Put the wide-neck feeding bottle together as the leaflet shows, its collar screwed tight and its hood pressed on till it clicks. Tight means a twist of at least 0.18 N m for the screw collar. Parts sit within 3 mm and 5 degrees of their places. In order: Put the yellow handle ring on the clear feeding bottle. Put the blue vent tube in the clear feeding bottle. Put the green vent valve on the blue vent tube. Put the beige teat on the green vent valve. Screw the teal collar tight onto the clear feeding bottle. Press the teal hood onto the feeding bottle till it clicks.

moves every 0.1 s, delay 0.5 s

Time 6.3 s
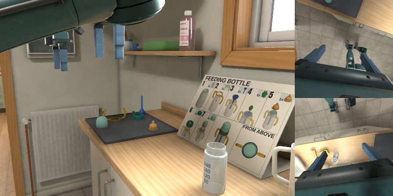C511 R476506395499600500448499585110e493481328 L421518465500600500553500415110e346465470

hold
R500503500 L500502500
R500509500e500509500 L500509500e500509500
R500517500e500518500 L500518500e500518500
R500524500e500524500 L500525500e500524500
R500528500e501525499 L500528500e500524501
R500525500e501523499 L500525500e500523501
R500521500e500521500 L500521500e500521500
R500520500e500521500 L500520500e500521500
R500520500e500521500 L500520500e500521500
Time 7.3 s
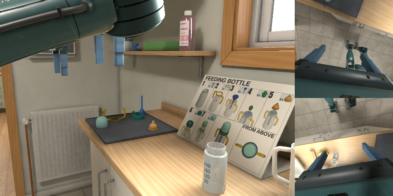C511 R476513395499600500448499585110e494487328 L421525465500600500553500415110e346471470

R500516500e499518501 L500515500e500519499
Re498510501 L500507500e500512498
R500501500
hold
hold
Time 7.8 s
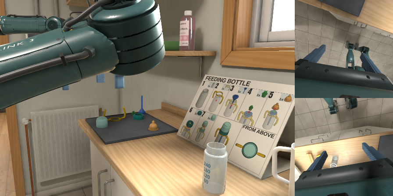C511 R476526395499600500448499585110e494499328 L421538465500600500553500415110e346482470

hold
B501500499
B508503490
B521507475
B536511457
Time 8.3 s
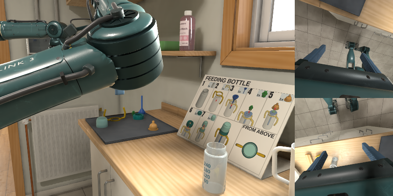C511 R476527395499600500448499585110e493501328 L421539465500600500553500415110e346485470

B548514443
B555516435
B556516432
B552515437
B543512448
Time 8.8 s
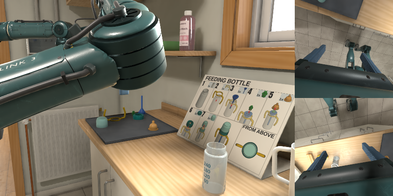C511 R487527395499600500456499590110e497501327 L437539469500600500546500411110e359485478

B531509463
B516505480
hold
hold
hold
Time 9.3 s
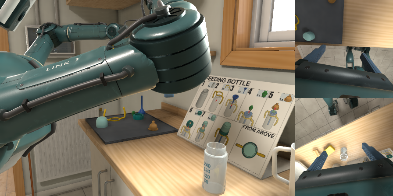C511 R514527390499600501476499597110e509501321 L482539473499600499525500403110e408485499

hold
hold
hold
L498503510500499500460
L496508522500498500460
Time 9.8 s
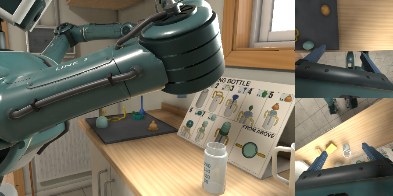C511 R515527389499600501478499598110e510501320 L485539473500600500523500403110e416485502

L493514540500497500460
L491519553500496500460
L489522561500495500460
L489523562500495500462
L489523563501495500500
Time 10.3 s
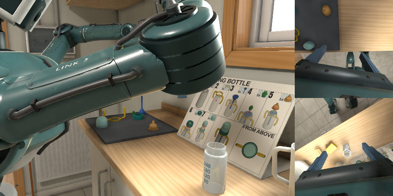C511 R516527389499600501478499598110e510501320 L485540477500600500525500403096e414488503

L489522563501494500500
L489522563501494500500
L489523563501495500500
L489523563501495500500
L489522562501495500500
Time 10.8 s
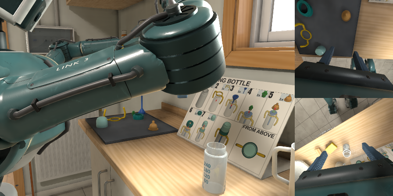C511 R516527389499600501478499598110e510501320 L479551507500600499532499405051e404505510

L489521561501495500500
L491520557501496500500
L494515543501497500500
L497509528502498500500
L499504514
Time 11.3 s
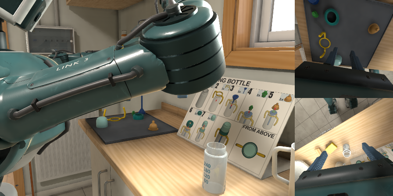C511 R516527389499600501478499598110e510501320 L472564542500600499542499409040e403513512

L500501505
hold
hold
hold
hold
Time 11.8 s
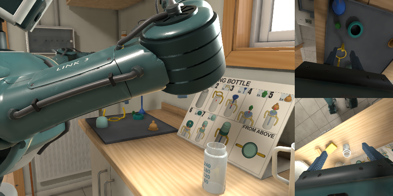C511 R516527389499600501478499598110e510501320 L469570558500600500546500411040e410509512

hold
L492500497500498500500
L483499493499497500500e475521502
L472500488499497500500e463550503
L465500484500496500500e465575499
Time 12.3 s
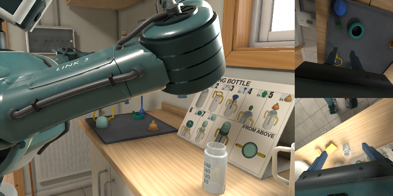C511 R516527389499600501478499598110e510501320 L469570558500600501546501411040e410509511

L462501483500495500500e474580492
L461501484500494500500e481559489
L463501483500494501500e476534487
L461501483500495501500e468515487
L460501482499495501500e462503486
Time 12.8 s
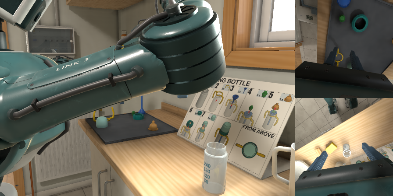C511 R516527389499600501478499598110e510501320 L459570553500600500549500413040e398528512

L463500483499495501500e464499486
L472499487e473499488
L483500492500498501500e483498492
L492500496
hold
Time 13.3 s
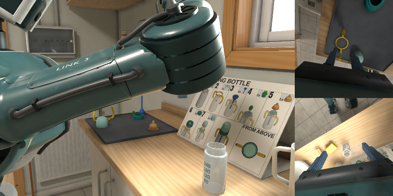C511 R516527389499600501478499598110e510501320 L438570544501600500559499419040e383546505

hold
hold
hold
L500506498
L501513497500499500500
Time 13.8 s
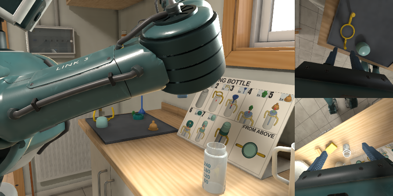C511 R516527389499600501478499598110e510501320 L431570541500600500561500421040e375546501

L501520497500498500500
L501524498
L500526499
L500524500
L500517500
L500511500
L500505500
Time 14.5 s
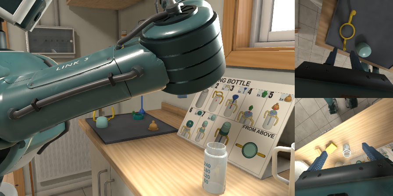C511 R516527389499600501478499598110e510501320 L432576540500600500562500422040e374548500

hold
hold
L500500500500500500460
hold
hold
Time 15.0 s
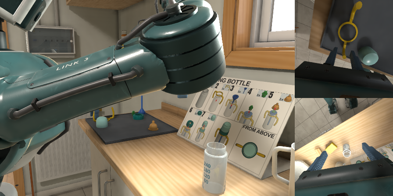C511 R516527389499600501478499598110e510501320 L432585539500600500562500422040e372550498

hold
hold
hold
hold
hold
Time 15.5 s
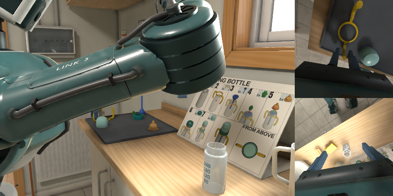C511 R516527389499600501478499598110e510501320 L432585539500600500562500422013e372550498

L500492500
L500482500
L502469499499500499500e505490507
L506461496497498497500
L522464487491494491500
L540472479486490483500
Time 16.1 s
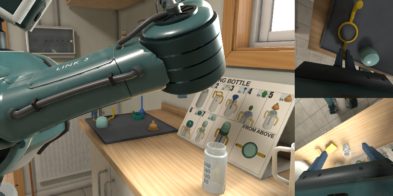C511 R516527389499600501478499598110e510501320 L432583539500600500562500422009e372550498

L555479472481488477500e510496506
R500500500500501501460 L561481468478486474500e506496504
R500500500503503504460e499498495 L562481466475485474500
R499499500506507509460e497495488 L562480465474485475500
R499498499510513516460e496495480 L560479463473486478500
